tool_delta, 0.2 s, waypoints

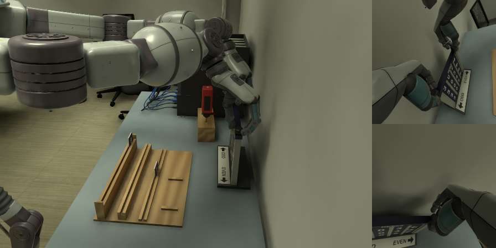R 160 422 779, 0 100 -1, 83 -1 -56, 26, tips 22 34 153, 30 80 154, 6 81 155. L 178 424 995, 0 100 1, -65 -1 76, 25, tips 23 -36 154, 30 -81 154, 6 -82 154. Base. Camera 1433, 0 47 88, 100 0 0

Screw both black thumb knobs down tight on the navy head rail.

R499500501501501463502t500499500i500501500m500502500 L501499500501501463501t499502500i500499500m500500500 B500500500
